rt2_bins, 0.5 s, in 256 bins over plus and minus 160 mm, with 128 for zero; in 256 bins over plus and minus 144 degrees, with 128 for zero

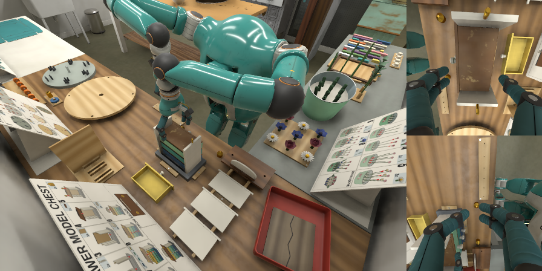R 339 -103 185, -1 0 -100, -100 -2 1, 17, tips 0 -18 146, 12 17 147, -12 16 147. L 443 47 173, 0 0 -100, 100 1 0, 91, tips 0 54 146, 12 -54 147, -12 -54 146. Base. Camera 728 418 668, -50 -42 -76, -66 75 1

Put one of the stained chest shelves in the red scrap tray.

0 128 128 128 128 128 128 220 128 128 128 128 128 128 128 128 128 128 129 108 128 130 128 70 128 128 128 128 128 128 128 128 128 128 128 128
